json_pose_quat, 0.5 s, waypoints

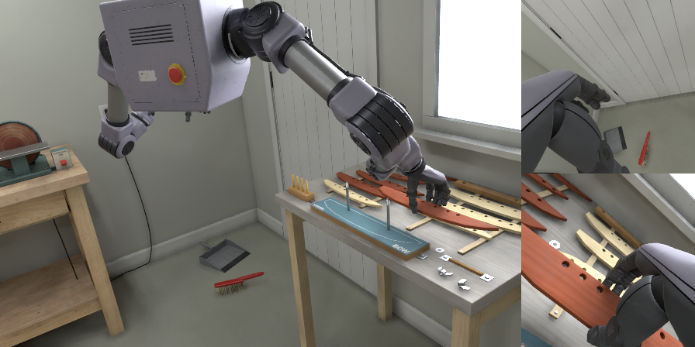R 290 -504 93, -1 0 -100, 88 -48 -1, 49, tips 15 14 125, 23 78 125, 5 78 125, -13 77 121, -33 72 110. L 459 354 294, 1 0 -100, -100 1 -1, 96, tips 15 12 123, 26 -105 124, 5 -106 125, -16 -106 122, -39 -100 104. Base. Camera -846 -701 661, 79 49 -36, 48 -87 -13
{"right": {"position": [0.290, -0.504, 0.093], "rotation": [0.003, -0.860, -0.510, 0.006], "gripper": 0.049, "thumb": [0.015, 0.014, 0.125], "index": [0.023, 0.078, 0.125], "middle": [0.005, 0.078, 0.125], "ring": [-0.013, 0.077, 0.121], "little": [-0.033, 0.072, 0.110]}, "left": {"position": [0.459, 0.354, 0.294], "rotation": [0.003, -0.702, 0.712, -0.002], "gripper": 0.096, "thumb": [0.015, 0.012, 0.123], "index": [0.026, -0.105, 0.124], "middle": [0.005, -0.106, 0.125], "ring": [-0.016, -0.106, 0.122], "little": [-0.039, -0.100, 0.104]}, "base": [0.000, 0.000, 0.000]}

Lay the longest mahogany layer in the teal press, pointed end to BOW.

{"right": {"position": [0.288, -0.411, 0.154], "rotation": [0.001, -0.860, -0.510, 0.003], "gripper": 0.035, "thumb": [0.019, 0.060, 0.108], "index": [0.021, 0.051, 0.118], "middle": [0.005, 0.062, 0.121], "ring": [-0.012, 0.069, 0.120]}, "left": {"position": [0.460, 0.354, 0.294], "little": [-0.040, -0.100, 0.104]}}
